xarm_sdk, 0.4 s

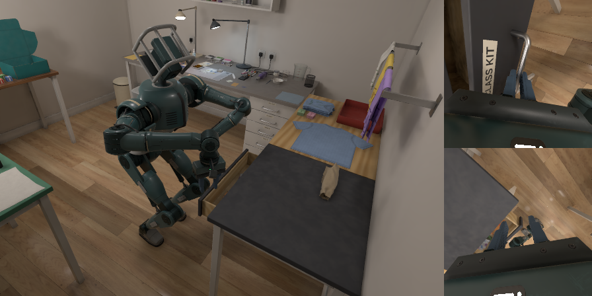R 498 -299 918, 1 1 -100, -58 -82 -1, 44. L 368 30 663, 60 0 -80, -80 -1 -60, 10. Base. Camera 871 -914 1592, -39 73 -57, 86 51 6
right.set_servo_cartesian([498.4, -298.7, 917.6, -179.3, -0.3, -35.4])
right.set_gripper_position(337)
left.set_servo_cartesian([367.7, 30.0, 663.4, -143.1, -0.1, -89.7])
left.set_gripper_position(76)
base.move(0.0, 0.0, 0.0)

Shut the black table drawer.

right.set_servo_cartesian([499.0, -299.0, 917.2, -179.3, -0.2, -35.4])
left.set_servo_cartesian([411.1, 27.7, 661.7, -136.2, -0.4, -90.2])
left.set_gripper_position(0)
base.move(-0.2, 0.0, 0.0)
